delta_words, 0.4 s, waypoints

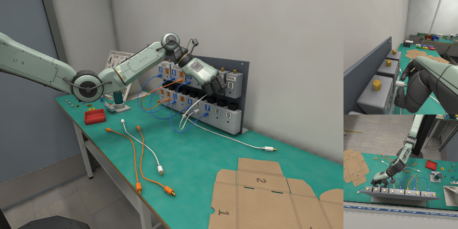R 166 264 786, 43 87 26, 51 0 -86, 10, tips 20 35 128, 24 77 130, 8 53 80, -14 50 70. Base. Camera 1194, -2 41 91, 100 5 0

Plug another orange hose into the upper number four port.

R left 13 up 14 near 10 tipaway 0 close 1t501500500i499499500m500500509r500499509 B500500500
